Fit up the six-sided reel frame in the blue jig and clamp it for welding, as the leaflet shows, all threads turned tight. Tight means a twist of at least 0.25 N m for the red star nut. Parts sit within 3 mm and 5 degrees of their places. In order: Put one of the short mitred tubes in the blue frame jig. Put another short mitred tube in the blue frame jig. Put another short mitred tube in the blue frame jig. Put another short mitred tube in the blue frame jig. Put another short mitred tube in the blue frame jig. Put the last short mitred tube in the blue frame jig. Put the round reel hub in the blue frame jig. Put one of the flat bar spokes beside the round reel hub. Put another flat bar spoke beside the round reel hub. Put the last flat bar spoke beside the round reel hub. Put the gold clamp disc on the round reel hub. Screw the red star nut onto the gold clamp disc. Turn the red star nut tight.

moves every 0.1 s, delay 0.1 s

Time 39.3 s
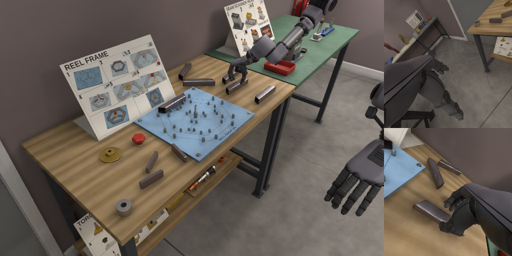C538 R551663549501600500427500568037t515521624i523573625m505572625r489540566l473538559e634576562 L590629354500600500585500553096t515512623i526395624m505394625r484394622l460398603e674596414

R500508500t500504500i500495500m500495500
R500506500m500495500
R500503500t500504500i500495500m500495500
Rt500503501i500500499m500501500
Rt500503501i500501500m500501500
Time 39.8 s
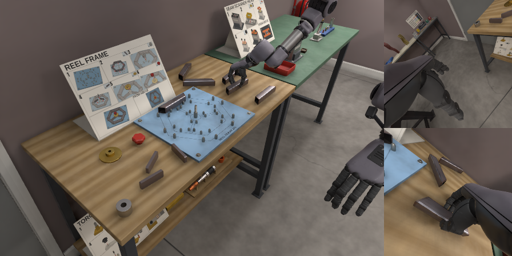C538 R551667549501600500427500568029t515524624i522568625m505568626r489540566l473538559e634578561 L590629354500600500585500553096t515512623i526395624m505394625r484394622l460398603e674596414

Rt501512497i499493498m500493497r500500499l500500499
Rt502525491i499485496m500485494r500500497l500500497
Rt504535485i498480494m500480492
R500500500t504534485m500482493r500500497
Rt504535485i498481494m500482493r500500497l500500498
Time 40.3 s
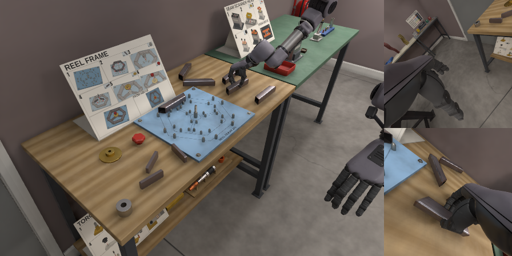C538 R551668549501600500427500568024t515527624i522566625m505566625r489540563l473538557e634578561 L590629354500600500585500553096t515512623i526395624m505394625r484394622l460398603e674596414

R500498500l500500498
R500488500r500500497l500500498
R499477499500499500500m500481492r500501497l500501498
R497469493500495500500
R493468485500491500500r500501497l500501498
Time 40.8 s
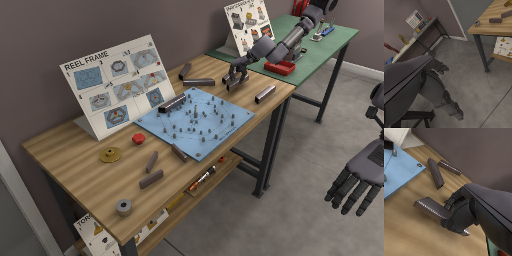C538 R551661548501600500426500567024t514528624i522566625m505566625r488541559l473538554e635576563 L590629354500600500585500553096t515512623i526395624m505394625r484394622l460398603e674596414

R490477477500487500500
R488488472500484500500
R488495469500482500500t505535485r500501499l500501499
R487498469500481501500
R487499470500482501500
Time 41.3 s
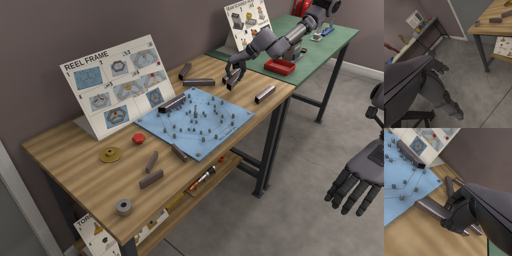C538 R546652534501600501410500544024t515528624i522566625m505566625r488542556l472539552e637577559 L590629354500600500585500553096t515512623i526395624m505394625r484394622l460398603e674597414

R488500469499482500500
R488499469499482500500
R487499469500482500500
R487499469500482500500
R488499470499482500500
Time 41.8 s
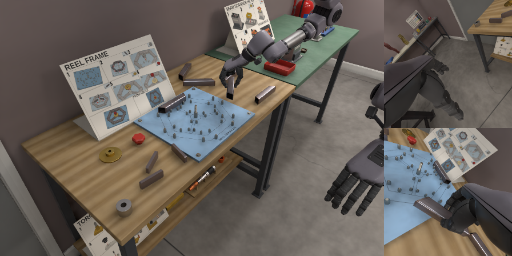C538 R539653517500600501401500511024t515528624i522566625m505566625r488542556l472540551e635584548 L590629354500600500585500553096t515512623i526395624m505394625r484394622l460398603e674597414

R488499470499482500500
R487499470500482500500
R488500471500483500500
R489502473499484500500
R492504479499488500500
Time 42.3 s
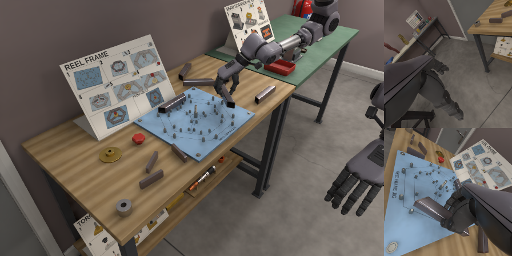C538 R533653500500600501403500477024t515528624i522566625m505566625r488542556l472540551e630590538 L590629354500600500585500553096t515512623i526395624m505394625r484394622l460398603e674597414

R494505484500491500500
R496504491500495500500
R498502498
R500500501
hold
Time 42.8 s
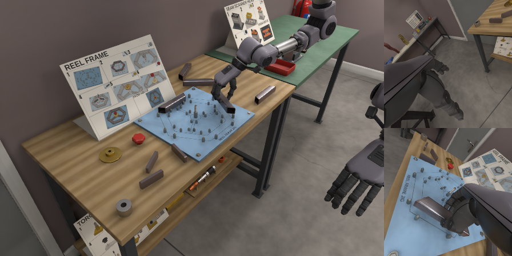C538 R530655494500600501406500466024t515528624i522566625m505566625r488542556l472540551e626592534 L590629354500600500585500553096t515512623i526395624m505394625r484394622l460398603e674596414

hold
hold
R500501500
R500504500
R500507500
R500509500
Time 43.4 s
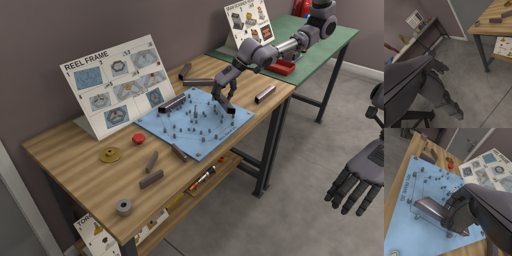C538 R531656494500600500406500466024t515528624i522566625m505566625r488542556l472540551e626592534 L590629354500600500585500553096t515512623i526395624m505394625r484394622l460398603e674596414

R500510500
R500511500
R500510501
R500508501
R500506500
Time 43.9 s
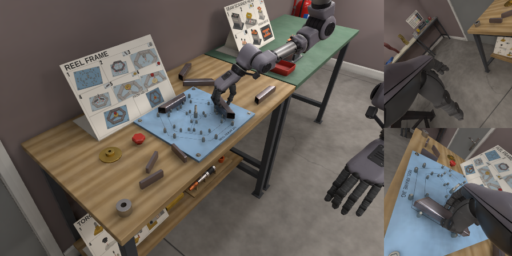C538 R531662495500600500406500466024t515528624i522566625m505566625r488542556l472540551e625593533 L590629354500600500585500553096t515512623i526395624m505394625r484394622l460398603e674596414

R500506499t504527490i499485496m500486495
R500504500t501510498i500495499m500495499
R500502500t500499500i500501500m500500499
Rm500501500
Ri500501500m500501500
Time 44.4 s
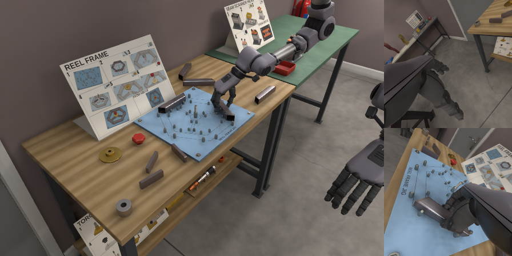C538 R530665494500600500406500466026t515526624i522567625m505567626r488542556l472540551e625593533 L590629354500600500585500553096t515512623i526395624m505394625r484394622l460398603e674596414

Rt500500499i500501500m500501500
Rt500498500i500503500m500503500
Rt500495500i500505500m500505500r500499503l500499502
R499494502r500499504l500499503
R497482506500501500500t500497500i500502500m500502500r500498506l500499505
R492478517500503500500r500499506l500499505
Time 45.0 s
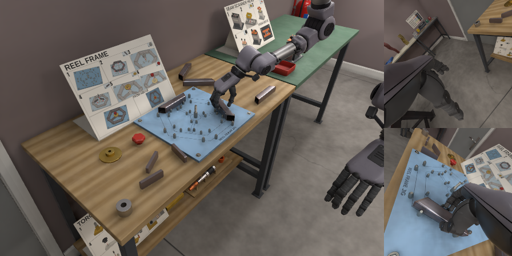C538 R530663495500600500406500466037t515521624i523573626m505573626r488541559l473539554e625593533 L590629354500600500585500553096t515512623i526395624m505394625r484394622l460398603e674596414

R485482532500506500500r500499505l500499504
R480488545500508500500r500500504l500499503
R478494550500509500500
R478498548500509500500r500500501
R477500548500510500500
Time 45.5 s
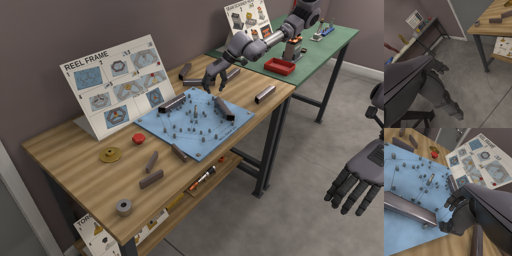C538 R520655516500600500402500479038t515520624i523573626m505573626r489540566l473537559e616588554 L590629354500600500585500553096t515512623i526395624m505394625r484394622l460398603e674596414

R477500550501510500500
R478500549501509500500
R478500549500509500500
R478500549500510500500
R477500549501510501500
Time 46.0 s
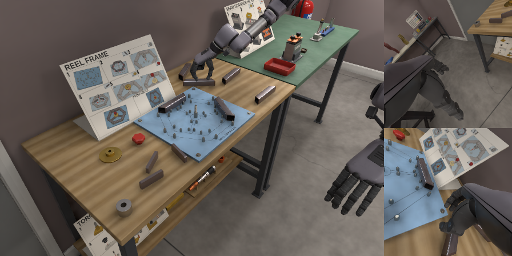C538 R507655543501600500400501497038t515520624i523573626m505573626r489540566l473537559e600576576 L590629354500600500585500553096t515512623i526395624m505394625r484394622l460398603e674596414

R477501550501510501500
R478500549501509500500
R478500550500509500500
R478502548500509500500
R479504546501509500500
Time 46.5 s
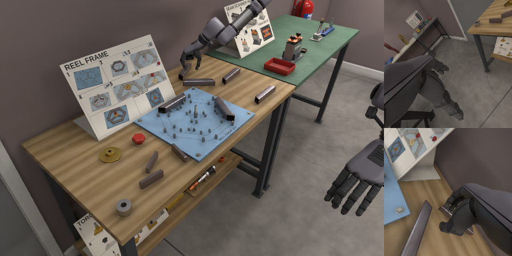C538 R494656570501600500401501515038t515520624i523573626m505573626r489540566l473537559e588566584 L590629354500600500585500553096t515512623i526395624m505394625r484394622l460398603e674596414

R481508540501508501500
R486513528501506501500
R493514516
R497509506501501500500
hold
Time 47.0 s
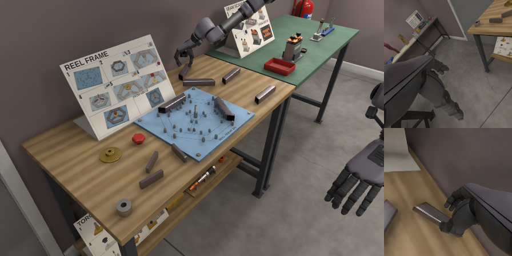C538 R486661586500600500403500526038t515520624i523573626m505573626r489540566l473537559e580569579 L590629354500600500585500553096t515512623i526395624m505394625r484394622l460398603e674596414

hold
R500501499
hold
hold
R500504501
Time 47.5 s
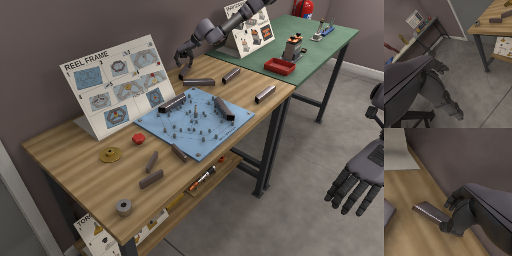C538 R486662586500600501403500526038t515520624i523573626m505573626r489540566l473537559e580571578 L590629354500600500585500553096t515512623i526395624m505394625r484394622l460398603e674596414

R501509501
R501511500
R500511500t500501501i500498500m500498500
R500508501t500504501i499494500m500494500
R500506500t501505500
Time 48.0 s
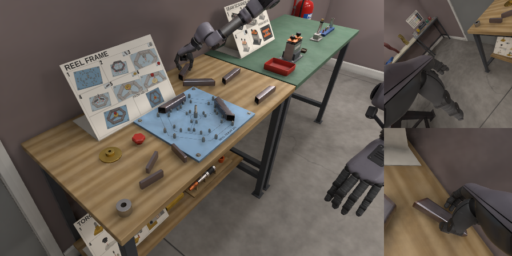C538 R486666587500600500403500526036t515521625i523572626m505572626r489540566l473537559e579574574 L590629354500600500585500553096t515512623i526395624m505394625r484394622l460398603e674596414

Rt500506500i499494500m500494500
Rt500506500m500497500
R500501500t501506499i500496499m500497499
Rt502521494i499490497m500490496r500500498l500500498
Rt504533486i499483494m500484492r500500497
Rt504537484i499481493m500482492l500500497
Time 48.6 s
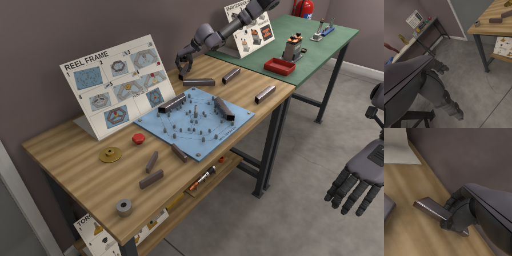C538 R486667587500600501403500526026t515526625i522566625m505566625r489540565l473537559e578575573 L590629354500600500585500553096t515512623i526395624m505394625r484394622l460398603e674596414

Rt505537484i498480493m500481492r500500497
Rr500500497l500500498
R500498500l500500498
R500488500t505537484r500500497l500500498
R500477500500499500500
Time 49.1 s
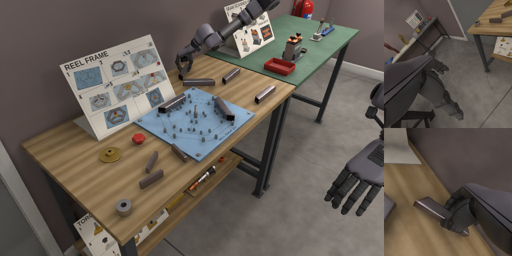C538 R487667587500600501403500526024t515527624i522566625m505566625r489540561l473538555e578575573 L590629354500600500585500553096t515512623i526395624m505394625r484394622l460398603e674596414

R501469495500495500500r500501497l500501498
R503467487500491500500
R505477479499487500500
R506488474499483500500r500501499l500501498
R507495472499482500500
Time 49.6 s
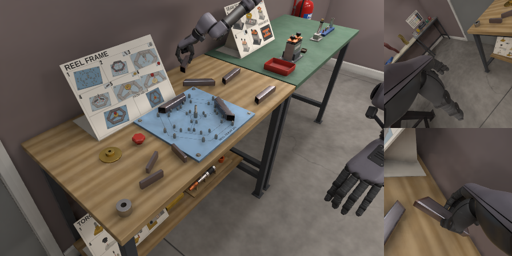C538 R488654581500600501401500514024t515527624i522566625m505566625r488541557l473538553e581562586 L590629354500600500585500553096t515512623i526395624m505394625r484394622l460398603e674596414

R507498472500482500500
R507499473500482500500
R507499473499482499500
R507499473500481499500
R506499473500482500500
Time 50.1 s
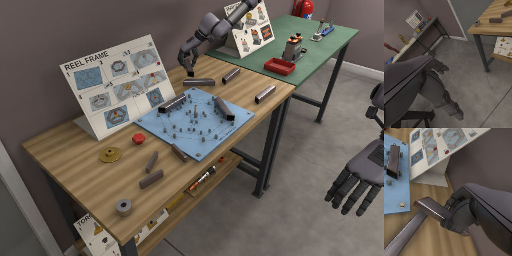C538 R492653568500600501401500483024t515527624i522566625m505566625r488542556l472539551e583560587 L590629354500600500585500553096t515512623i526395624m505394625r484394622l460398603e674596414

R507499472499482500500
R507499473500482500500
R506499473500482500500
R506499473500482499500
R506498473500482499500
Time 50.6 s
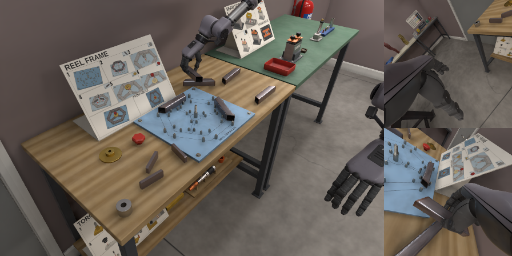C538 R496653551499600501415500447024t515527624i522566625m505566625r488542556l472539551e582561587 L590629354500600500585500553096t515512623i526395624m505394625r484394622l460398603e674597414

R506498473500482500500
R507499473500481500500
R507499473499482499500
R507499473499482499500
R507499473500482500500
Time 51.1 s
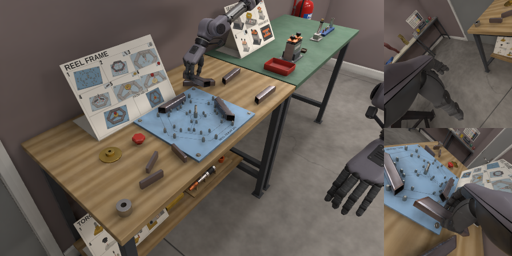C538 R500653538499600501436500424024t515527624i522566625m505566625r488542556l472539551e579564583 L590629354500600500585500553096t515512623i526395624m505394625r484394622l460398603e674597414

R506499473500482500500
R506500473500482500500
R506500474500483500500
R506501476500484500500
R505503481500487499500
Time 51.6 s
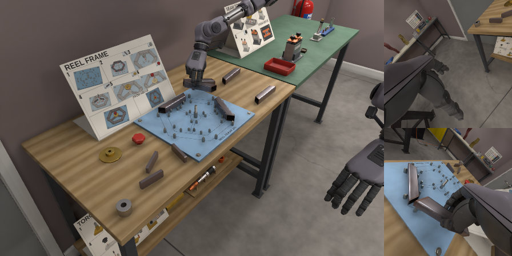C538 R505653521499600501468500405024t515527624i522566625m505566625r488542556l472539551e578573576 L590629354500600500585500553096t515512623i526395624m505394625r484394622l460398603e674597414

R503505485500491499500
R502505492500495500500
R501503498
hold
hold
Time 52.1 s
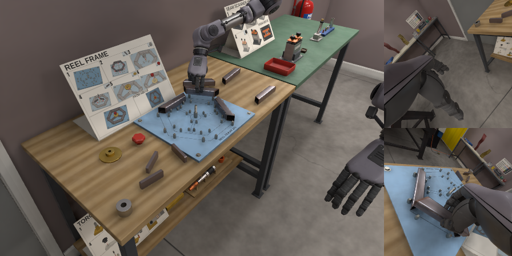C538 R507655515499600501483500401024t515527624i522566625m505566625r488542556l472539551e578578569 L590629354500600500585500553096t515512623i526395624m505394625r484394622l460398603e674596414

hold
R500501502
R500503503
R500507502500499500500
R500510499
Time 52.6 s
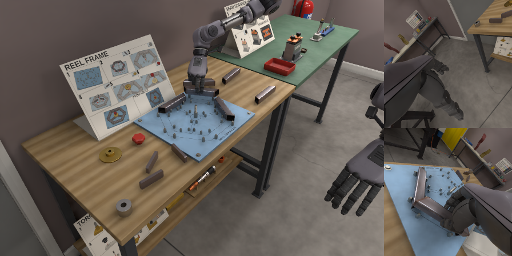C538 R507657516499600501483500401024t515527624i522566625m505566625r488542556l472539551e578578569 L590629354500600500585500553096t515512623i526395624m505394625r484394622l460398603e674596414

R500510498
R500510498
R499510498
R500508499
R500506500
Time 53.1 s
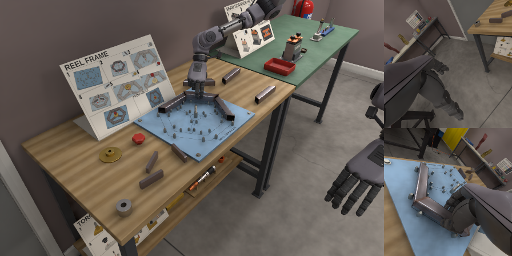C538 R507662515499600500484500401024t515527624i522566625m505566625r488542556l472539551e578582564 L590629354500600500585500553096t515512623i526395624m505394625r484394622l460398603e674596414

R500506501t504529489i499484495m500485494r500501499l500501500
R499504500t501510498i500495499m500495499r500501500
R500502500t500499500i500501500m500501500r500499500l500499500
Rr500499501l500499500
Ri500501500m500501500
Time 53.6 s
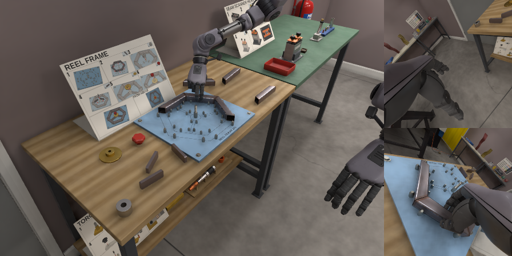C538 R507665515499600500484500401027t515525625i522567626m505567626r488542556l472539551e578583562 L590629354500600500585500553096t515512623i526395624m505394625r484394622l460398603e674596414

Rt500500499i500501500m500501500
Rt500498500i500503500m500503500
Rt500495500i501505500m500505500r500499502l500499502
R500499500t500498500i500502500m500502500r500499505l500499504
R502490500500499500500t500497500i500503500m500503500r500499505l500499505
R507479501500497500500t501500500i500501500m500501500r500499506l500499505
R521478505500492500500t500499500l500500504
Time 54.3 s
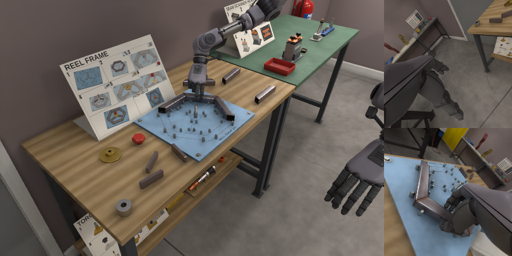C538 R507663514499600500484500401035t515521624i523572626m505572626r489541561l473538555e578582563 L590629354500600500585500553096t515512623i526395624m505394625r484394622l460398603e674596414

R536484508500487500500r500500503l500500503
R545491508500483499500r500500502
R546496508499482499500
R546499508499482499500
R546500509500482499500
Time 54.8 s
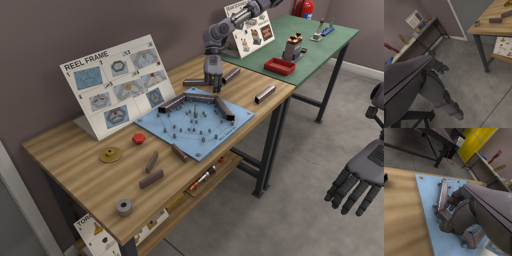C538 R526655518499600500509500400037t515521624i523573626m505573626r489540566l473538559e584572578 L590629354500600500585500553096t515512623i526395624m505394625r484394622l460398603e674596414

R547501509500482499500
R546501509500482500500
R546500509500481500500
R547500509500481499500
R547501509500482499500
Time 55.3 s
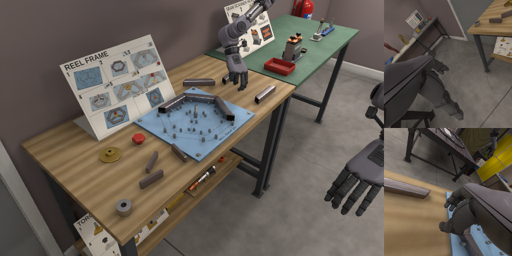C538 R551655524499600500543501410037t515521624i523573626m505573626r489540566l473538559e593565586 L590629354500600500585500553096t515512623i526395624m505394625r484394622l460398603e674596414

R546501509500482499500
R544503508500483499500
R541506507500485500500
R534510506500487500500
R522514504500491499500
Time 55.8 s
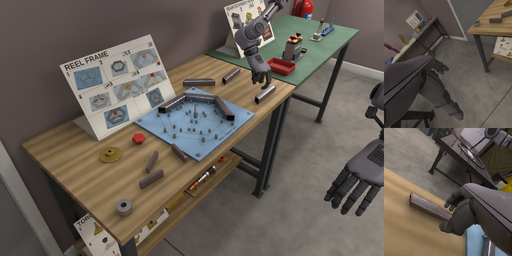C538 R576657529499600500570500428037t515521624i523573626m505573626r489540566l473538559e608563586 L590629354500600500585500553096t515512623i526395624m505394625r484394622l460398603e674596414

R511512502500495499500
R504506500
hold
R499500500
hold
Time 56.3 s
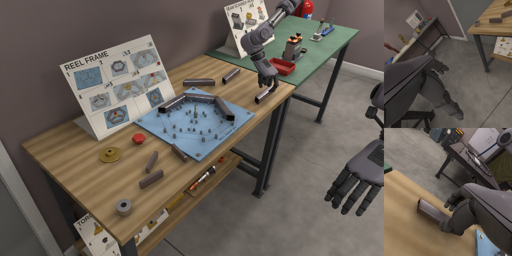C538 R582662530500600499576500435037t515521624i523573626m505573626r489540566l473538559e615567582 L590629354500600500585500553096t515512623i526395624m505394625r484394622l460398603e674596414

hold
R499505500
R499509500
R499511500
R500510501t500502500i500497500m500497500
R500508500t500505500i499494500m500494500
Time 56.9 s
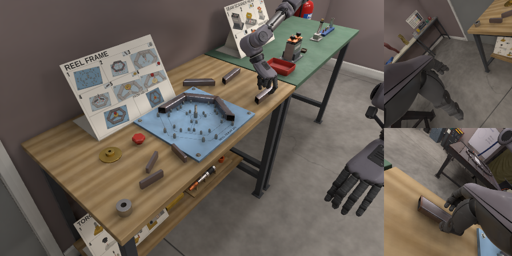C538 R582665530500600499576500435037t515521624i523573626m505573626r489540566l473538559e616570579 L590629354500600500585500553096t515512623i526395624m505394625r484394622l460398603e674596414

R500506500
Rt500504500i499494499m500494499
Rt500504500i500500499m500500499
R500501500t501512497i499493498m500493497r500500499
R500501500t503526491i499486496m500487495r500500497l500500498
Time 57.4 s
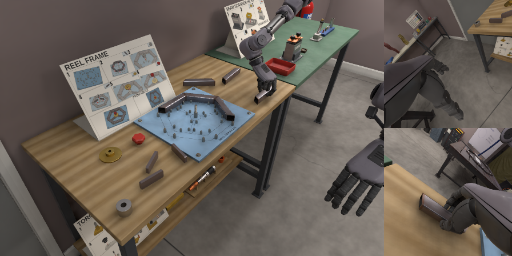C538 R582667530500600499576500435028t515524624i522567625m505567625r489540566l473538559e616572577 L590629354500600500585500553096t515512623i526395624m505394625r484394622l460398603e674596414

Rt504536485i498480494m500481492
Rm500483493r500500497l500500497
Rm500482493r500500497
Rl500500498
R500498500r500500497l500500498
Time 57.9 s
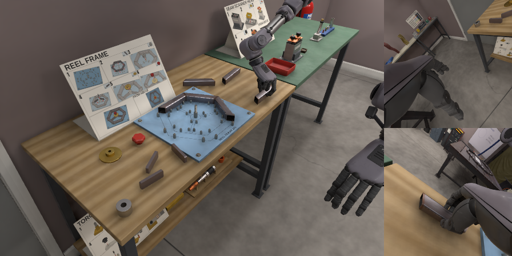C538 R582668530500600500576500435024t514527624i522566625m505566625r489540562l473538556e616572577 L590629354500600500585500553096t515512623i526395624m505394625r484394622l460398603e674596414

R500489500
R498479499t505535485i498481493m500482492r500501497l500501498
R492471493
R485468483
R477476472r500501498l500501498
